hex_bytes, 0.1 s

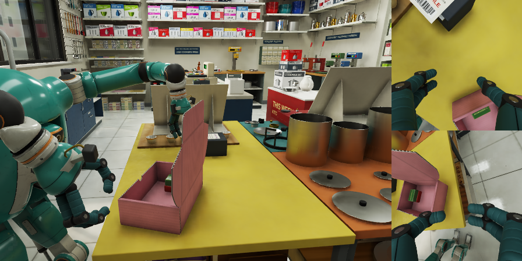R -168 270 424, 49 81 33, -3 39 -92, 36, tips 0 -27 129, 12 26 130, -12 26 131. L -39 297 931, 15 99 5, 74 -8 -67, 75, tips 0 47 146, 12 -45 146, -12 -45 146. Base. Camera 1254, 0 29 96, 100 0 0

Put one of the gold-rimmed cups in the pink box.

800800800800800800B7080080080080080080080080080094878183F7C68468FF667800800800800800800800800800800800800
